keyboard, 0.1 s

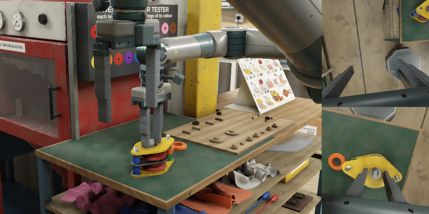R -20 386 1103, 0 100 0, -59 0 -81, 46. L -57 192 738, 0 100 0, 58 0 81, 128. Base. Camera 474, 0 25 97, 100 -2 0

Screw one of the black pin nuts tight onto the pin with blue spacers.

R> r8
